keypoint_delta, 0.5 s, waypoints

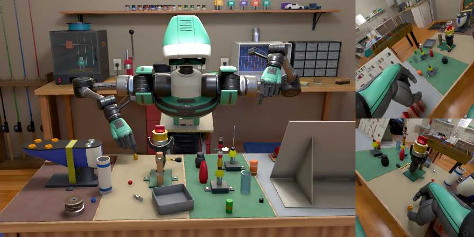R -184 496 1216, 32 94 13, 37 0 -93, 17, tips 15 24 124, 15 70 126, 7 43 74, -10 40 66, -21 39 59. L 332 300 1242, -17 98 5, 30 0 95, 15, tips 16 -26 124, 15 -68 126, 7 -43 74, -10 -40 66, -21 -39 60. Base. Camera 545, 0 29 96, 100 1 0

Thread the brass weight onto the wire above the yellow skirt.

R504533500499500503502500494t500499500i500501501m500500500r500500500l501500500 L500500500500500499500500499t500499500i500500500m500500500r500500500l499500499 B500500500
